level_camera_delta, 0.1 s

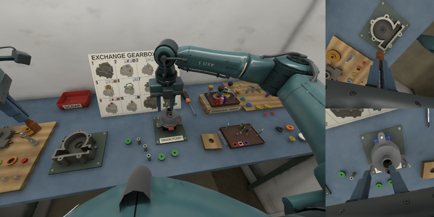R 10 349 360, 0 100 -1, 99 1 15, 38. L -378 253 228, 0 100 1, 55 1 -84, 5. Base. Head -9 45. Camera 1354, 0 70 71, 100 0 0

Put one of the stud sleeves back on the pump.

R458509472500500500500 L500500500500500500495 B500500500
